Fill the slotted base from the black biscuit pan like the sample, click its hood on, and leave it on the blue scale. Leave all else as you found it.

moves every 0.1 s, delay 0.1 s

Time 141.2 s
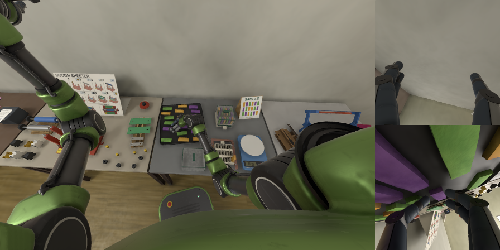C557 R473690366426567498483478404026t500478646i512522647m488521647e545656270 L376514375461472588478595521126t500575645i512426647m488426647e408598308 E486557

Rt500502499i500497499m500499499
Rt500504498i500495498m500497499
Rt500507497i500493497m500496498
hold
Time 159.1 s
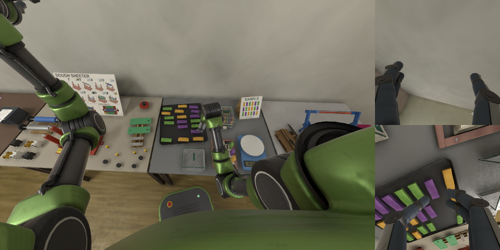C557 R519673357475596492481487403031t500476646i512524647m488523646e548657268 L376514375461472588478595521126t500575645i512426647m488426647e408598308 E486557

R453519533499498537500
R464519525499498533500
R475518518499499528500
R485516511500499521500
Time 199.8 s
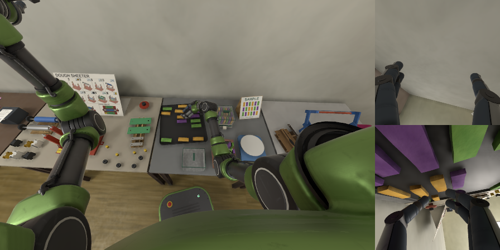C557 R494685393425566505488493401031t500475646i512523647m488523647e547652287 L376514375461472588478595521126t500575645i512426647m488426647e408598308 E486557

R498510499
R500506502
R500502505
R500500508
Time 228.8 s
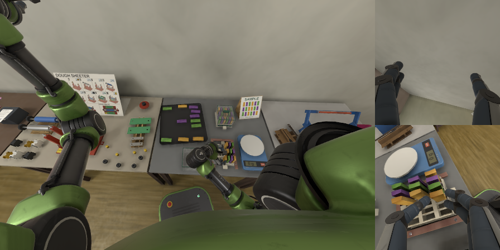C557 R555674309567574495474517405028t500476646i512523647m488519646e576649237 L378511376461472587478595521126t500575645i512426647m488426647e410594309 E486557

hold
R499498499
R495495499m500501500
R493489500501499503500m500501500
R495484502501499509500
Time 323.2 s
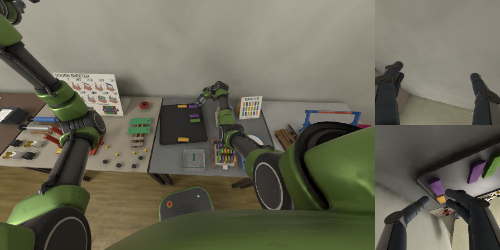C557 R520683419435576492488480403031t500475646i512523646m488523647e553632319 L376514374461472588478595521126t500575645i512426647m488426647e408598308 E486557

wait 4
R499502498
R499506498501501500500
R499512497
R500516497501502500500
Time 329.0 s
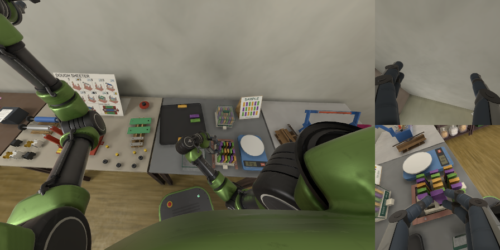C557 R547667322576564491478512403020t500482646i512521647m488516646e560654251 L378511376461472587478595521126t500575645i512426647m488426647e410594309 E486557

R501503501
R501504501
R501505500
R501506499501500500500
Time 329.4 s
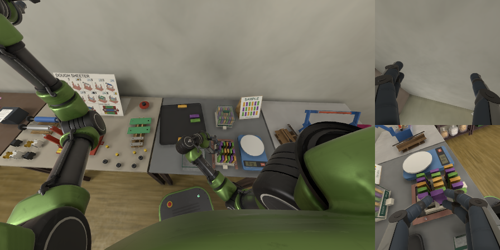C557 R547668322576564490478512403020t500482646i512521647m488516646e560654251 L378511376461472587478595521126t500575645i512426647m488426647e410594309 E486557

R501506498502500500500
R500506497503500500500
R500506497503500500500
R500506497503500500500
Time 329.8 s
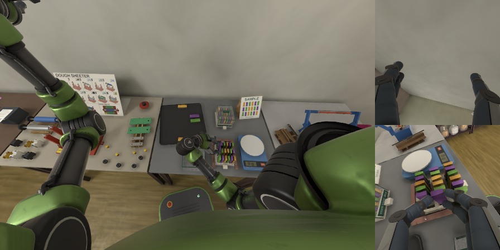C557 R547670322576564492478514403020t500482646i512521647m488516646e561654250 L378511376461472587478595521126t500575645i512426647m488426647e410594309 E486557

R500506497503500500500
R500506497504500500500
R501506497
R501506497503500500500
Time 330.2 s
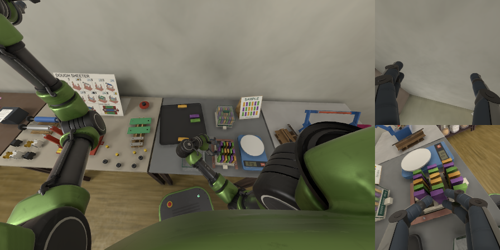C557 R547672321576565494478518404020t500482646i512521647m488516646e562653249 L378511376461472587478595521126t500575645i512426647m488426647e410594309 E486557

R501505498
hold
hold
hold
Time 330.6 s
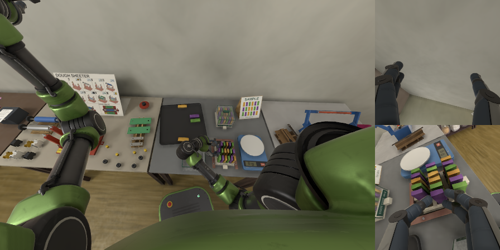C557 R547674321576565496478519404020t500482646i512521647m488516646e563653249 L378511376461472587478595521126t500575645i512426647m488426647e410594309 E486557

hold
Rt500501499i500497499
Rt500499500i500499500
Rt500499500i500502500m500502500
Rt500498500i500503500m500503500
Rt500496500i500504500m500505500
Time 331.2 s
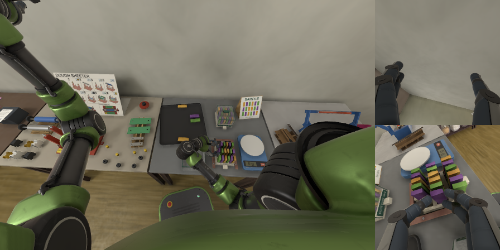C557 R547674321576565495478519404022t500480646i512522647m488516646e563653249 L378511376461472587478595521126t500575645i512426647m488426647e410594309 E486557

Rt500495500i500504500m500505500
Ri500500499
Rm500503501
R499498499i500498500
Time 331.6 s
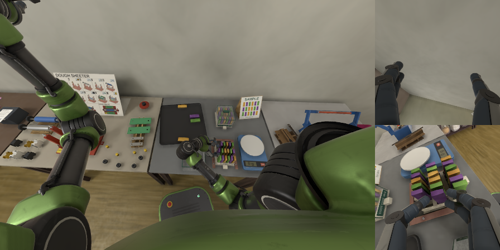C557 R547674321576565496478519404031t500476646i512526647m488521646e563653249 L378511376461472587478595521126t500575645i512426647m488426647e410594309 E486557

R496495499
R494490499501500503500
R494485500501499508500
R493482503502499515500
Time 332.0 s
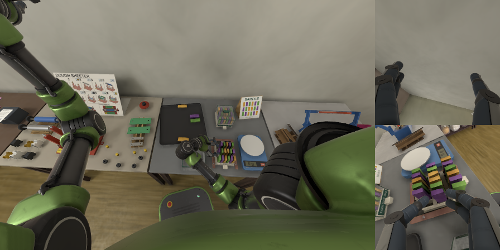C557 R545673321576565496478519404031t500475646i512524647m488523647e563653249 L378511376461472587478595521126t500575645i512426647m488426647e410594309 E486557

R491481506503499523500
R486483510504498529500
R480484513504498533500
R474487517504498535500
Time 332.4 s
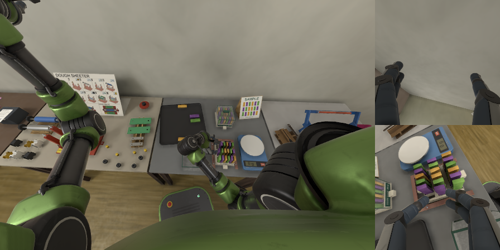C557 R542667323559580498475517405031t500475646i512524647m488523647e562653249 L378511376461472587478595521126t500575645i512426647m488426647e410594309 E486557

R469489520505498536500
R465493523505498537500
R463496524505498537500
R462500525505497537500
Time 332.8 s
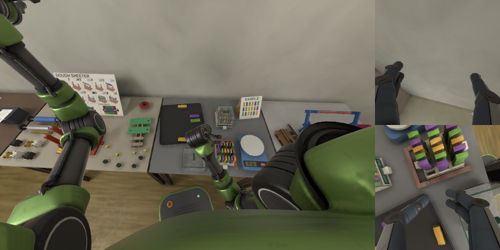C557 R531664329522597504472510405031t500475646i512524647m488523647e559654250 L378511376461472587478595521126t500575645i512426647m488426647e410594309 E486557

R462503524505497537500
R463507524505498537500
R464511522505498537500
R468516520505498536500
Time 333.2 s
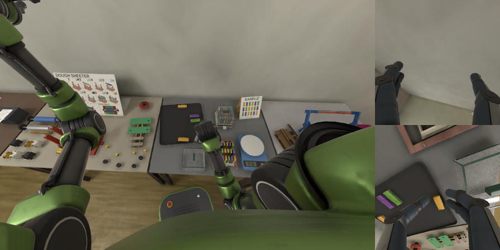C557 R517665338480598509472503404031t500475646i512524647m488523647e558654249 L378511376461472587478595521126t500575645i512426647m488426647e410594309 E486557

R473520517504498535500
R479522514504498533500
R486523510504498529500
R492523506503499522500
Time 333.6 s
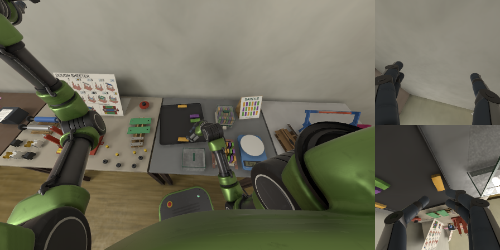C557 R506670344444582511475496403031t500475646i512524647m488523647e559653244 L378511376461472587478595521126t500575645i512426647m488426647e410594309 E486557

R496521502502500515500
R498516500502500509500
R500509500501500505500
hold
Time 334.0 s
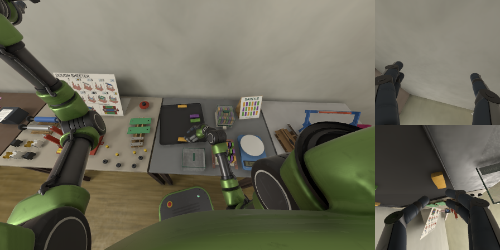C557 R503677346428568513477493403031t500475646i512524647m488523647e558652239 L378511376461472587478595521126t500575645i512426647m488426647e410594309 E486557

R501501499
hold
R500500499
hold
hold
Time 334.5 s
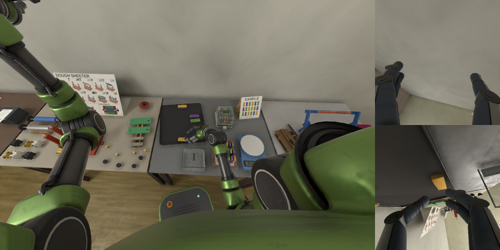C557 R503678346426566513477493403031t500475646i512524647m488523647e558652238 L378511376461472587478595521126t500575645i512426647m488426647e410594309 E486557

R498501499
R495502499
R492505499
R491508499501499500500
R492511499
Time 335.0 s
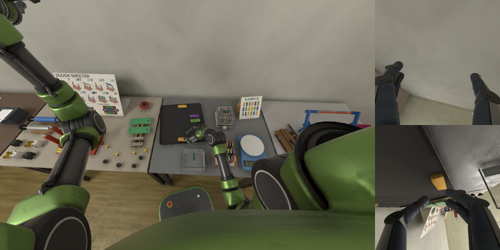C557 R502679346426566513477493403031t500475646i512524647m488523647e558652239 L378511376461472587478595521126t500575645i512426647m488426647e410594309 E486557

R493513499
R496512499500500500500
R498510500
R500505502
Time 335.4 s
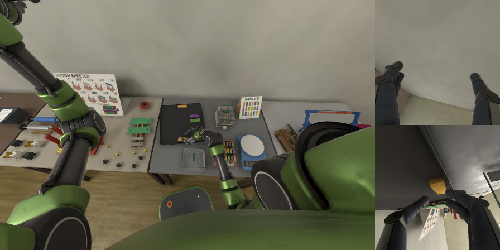C557 R499683346426566512478494403031t500475646i512524647m488523647e559652239 L378511376461472587478595521126t500575645i512426647m488426647e410594309 E486557

R500503505
R501500507
R501500509
R501500509
